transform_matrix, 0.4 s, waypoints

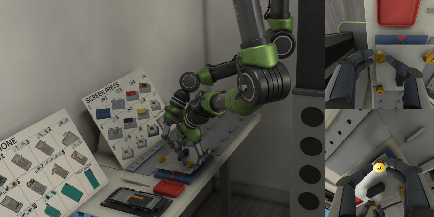R 392 -5 863, 0 0 -100, -55 -83 0, 26, tips 0 -23 145, 12 20 146, -12 20 146. L 276 117 864, 0 0 -100, 100 -8 0, 28, tips 0 23 145, 12 -22 146, -12 -21 147. Base. Camera -354 1346 1599, 47 -80 -36, -87 -48 -8
right matrix: 0.834 -0.552 -0.003 0.392 -0.552 -0.834 -0.003 -0.005 -0.001 0.004 -1.000 0.863; gripper: 0.026; thumb: 0.000 -0.023 0.145; index: 0.012 0.020 0.146; middle: -0.012 0.020 0.146
left matrix: 0.080 0.997 0.000 0.276 0.997 -0.080 0.002 0.117 0.001 -0.001 -1.000 0.864; gripper: 0.028; thumb: 0.000 0.023 0.145; index: 0.012 -0.022 0.146; middle: -0.012 -0.021 0.147
base: 0.000 0.000 0.000

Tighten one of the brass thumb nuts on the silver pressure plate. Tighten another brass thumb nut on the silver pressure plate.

right matrix: 0.964 -0.267 -0.001 0.392 -0.267 -0.964 -0.005 -0.005 0.000 0.005 -1.000 0.863; gripper: 0.029; thumb: 0.000 -0.024 0.146; index: 0.012 0.023 0.147; middle: -0.012 0.022 0.147
left matrix: -0.233 0.973 -0.001 0.276 0.973 0.233 0.000 0.117 0.000 -0.001 -1.000 0.864; gripper: 0.029; thumb: 0.000 0.024 0.145; index: 0.012 -0.023 0.146; middle: -0.012 -0.023 0.146
